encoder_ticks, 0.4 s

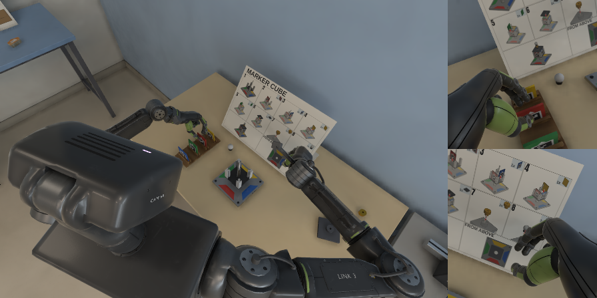R joints 56 66 -70 123 33 -63 97, 493 -241 138, 21 33 -92, 91 -41 6, 20, tips 15 30 124, 24 64 126, 6 64 125, -10 40 66, -21 39 60. L joints 36 39 -39 94 65 -57 13, 524 134 78, -11 -38 -92, -91 41 -6, 20, tips 15 -29 124, 23 -64 126, 6 -64 126, -10 -40 66, -21 -39 60. Torso joints 464. Base. Camera -8 -198 907, 50 21 -84, 37 -93 -1
2683,2799,1253,3442,2420,1336,3147,20,15,30,124,24,64,126,6,64,125,-10,40,66,-21,39,60,2459,2492,1601,3121,2792,1403,2197,20,15,-29,124,23,-64,126,6,-64,126,-10,-40,66,-21,-39,60,464,0,0,2048

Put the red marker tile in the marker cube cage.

2683,2799,1253,3442,2420,1336,3147,20,15,29,124,24,65,125,6,65,125,-10,40,66,-21,40,60,2449,2488,1598,3111,2788,1416,2187,20,15,-29,124,23,-64,126,6,-64,126,-10,-40,65,-21,-39,60,464,0,0,2048
